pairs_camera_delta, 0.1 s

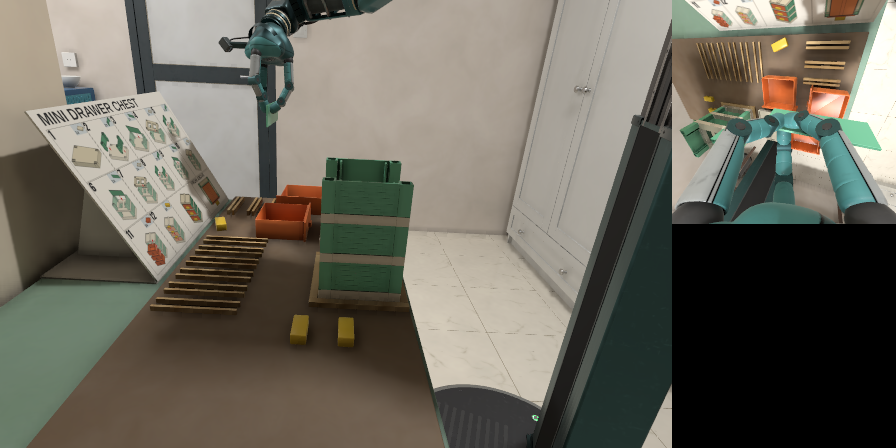R -142 -245 821, -5 100 7, 51 -3 86, 0, tips 0 -6 151, 6 3 151, -9 5 152. Base. Camera 345, 5 -93 -38

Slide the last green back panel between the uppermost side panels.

position x=+5 y=+3 z=-10 grip=+29 thumb thumb_x=-1 thumb_y=+22 thumb_z=-15 index index_x=-28 index_y=-16 index_z=-25 middle middle_x=+33 middle_y=-17 middle_z=-28 | base forward=+0 left=+0 turn_left=+0.0
